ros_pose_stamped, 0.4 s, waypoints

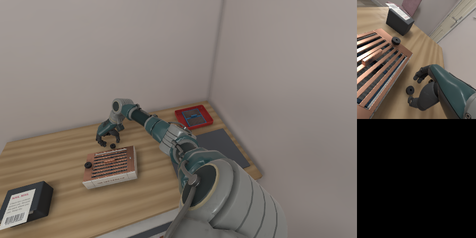R 611 -393 42, -1 0 -100, 77 64 -1, 46, tips 15 16 125, 24 77 125, 6 77 126, -10 40 66, -21 39 59. Base. Head -64 44. Camera 89 -80 692, 31 -65 -69, -90 -43 0
pose: {position: {x: 0.6105, y: -0.3934, z: 0.0416}, orientation: {x: -0.423, y: -0.906, z: 0.000, w: 0.006}}
gripper: {position: 0.0460}
thumb: {thumb_x: 0.0148, thumb_y: 0.0162, thumb_z: 0.1245}
index: {index_x: 0.0239, index_y: 0.0774, index_z: 0.1253}
middle: {middle_x: 0.0060, middle_y: 0.0770, middle_z: 0.1256}
ring: {ring_x: -0.0099, ring_y: 0.0405, ring_z: 0.0661}
little: {little_x: -0.0215, little_y: 0.0388, little_z: 0.0594}
base: {forward: 0.0000, left: 0.0000, turn_left: 0.000}
head: {pan: -1.125, tilt: 0.764}

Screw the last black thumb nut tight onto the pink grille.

pose: {position: {x: 0.6108, y: -0.3949, z: 0.0415}, orientation: {x: -0.423, y: -0.906, z: 0.001, w: 0.006}}
gripper: {position: 0.0458}
thumb: {thumb_x: 0.0150, thumb_y: 0.0163, thumb_z: 0.1245}
index: {index_x: 0.0239, index_y: 0.0774, index_z: 0.1252}
middle: {middle_x: 0.0060, middle_y: 0.0769, middle_z: 0.1256}
ring: {ring_x: -0.0099, ring_y: 0.0402, ring_z: 0.0655}
little: {little_x: -0.0212, little_y: 0.0388, little_z: 0.0595}
base: {forward: 0.0001, left: 0.0000, turn_left: 0.000}
